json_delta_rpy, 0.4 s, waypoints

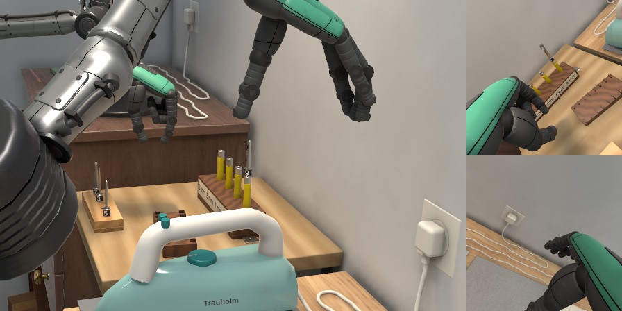R 596 -157 1141, 0 0 -100, 100 0 0, 96, tips 15 -12 123, 21 106 124, 4 106 125, -13 107 122, -28 104 102. L 512 380 956, 0 -6 -100, -98 18 -1, 11, tips 15 -29 125, 15 -65 126, 6 -43 74, -10 -40 66, -21 -39 60. Base. Camera 369 -829 1311, 22 93 -30, 97 -22 4

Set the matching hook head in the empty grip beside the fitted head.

{"right": {"position": {"x": 0.1, "y": 0.4, "z": -0.3}, "rotation": {"roll": -0.1, "pitch": 0.0, "yaw": 0.0}, "thumb": {"thumb_x": -0.1, "thumb_y": 0.0, "thumb_z": 0.0}}, "left": {"position": {"x": -99.5, "y": 72.1, "z": -44.9}, "rotation": {"roll": 2.2, "pitch": 0.1, "yaw": -1.7}, "grip": 0.10, "thumb": {"thumb_x": 0.0, "thumb_y": -1.0, "thumb_z": 0.0}, "index": {"index_x": 0.1, "index_y": -0.2, "index_z": 0.3}, "middle": {"middle_x": -0.1, "middle_y": 0.3, "middle_z": -0.1}, "ring": {"ring_x": 0.0, "ring_y": 0.0, "ring_z": 0.1}, "little": {"little_x": 0.2, "little_y": 0.0, "little_z": 0.1}}, "base": {"forward": 0.0, "left": 0.1, "turn_left": 0.0}}
